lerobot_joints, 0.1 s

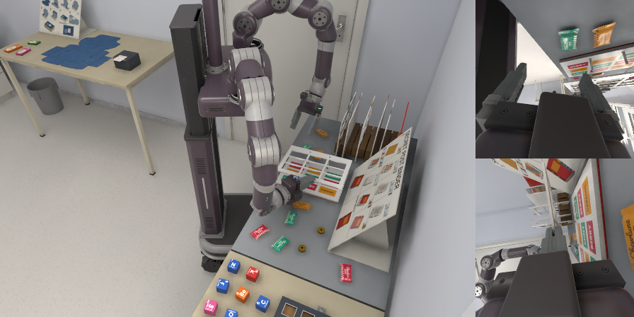R joints 79 95 27 72 -113 -82 75, 289 -298 82, 81 59 -5, -1 -6 -100, 3. L joints -12 54 44 83 67 40 -20, 286 5 85, -37 -52 -77, 63 -75 21, 94. Torso joints 828. Base. Camera 100 -1232 1016, -6 75 -66, 100 4 -5
{"right_j1.pos": 78.6, "right_j2.pos": 94.8, "right_j3.pos": 27.1, "right_j4.pos": 72.0, "right_j5.pos": -113.3, "right_j6.pos": -81.7, "right_j7.pos": 75.0, "right_grip.pos": 3, "left_j1.pos": -12.2, "left_j2.pos": 54.1, "left_j3.pos": 43.6, "left_j4.pos": 82.6, "left_j5.pos": 67.5, "left_j6.pos": 39.5, "left_j7.pos": -19.8, "left_grip.pos": 100, "t1.pos": 827.8, "forward.pos": 0.0, "left.pos": 0.0, "turn_left.pos": 0.0}

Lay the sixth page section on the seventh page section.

{"right_j1.pos": 79.0, "right_j2.pos": 97.7, "right_j3.pos": 26.2, "right_j4.pos": 69.3, "right_j5.pos": -113.5, "right_j6.pos": -81.7, "right_j7.pos": 75.8, "right_grip.pos": 0, "left_j1.pos": -12.3, "left_j2.pos": 54.2, "left_j3.pos": 43.6, "left_j4.pos": 82.6, "left_j5.pos": 67.5, "left_j6.pos": 39.5, "left_j7.pos": -19.8, "left_grip.pos": 100, "t1.pos": 827.9, "forward.pos": 0.0, "left.pos": 0.0, "turn_left.pos": 0.0}
